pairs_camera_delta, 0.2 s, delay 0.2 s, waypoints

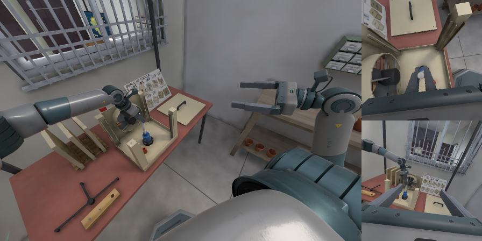R 233 -106 478, -84 -20 51, 49 -69 54, 128. L -242 -3 759, 22 43 88, 80 43 -41, 15. Base. Camera 777, 0 -69 -72

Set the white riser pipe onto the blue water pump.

R: position x=-1 y=+0 z=+0 rotation rx=+0.1 ry=+0.0 rz=+0.0 | L: position x=-1 y=+9 z=+9 rotation rx=-0.3 ry=-0.1 rz=+0.1 grip=-15 | base forward=+0 left=+0 turn_left=-0.1
